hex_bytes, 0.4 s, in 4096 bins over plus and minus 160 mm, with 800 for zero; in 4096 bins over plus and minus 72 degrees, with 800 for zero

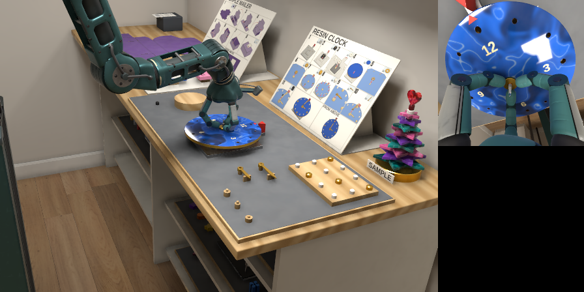R 31 576 1263, -1 100 1, -51 0 -86, 20, tips 0 -20 136, 15 9 136, -14 8 135. Base. Camera 1467, 2 45 89, 100 -4 0

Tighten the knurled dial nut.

800800800800800800D6580076084D8B988088175B87986F800800800
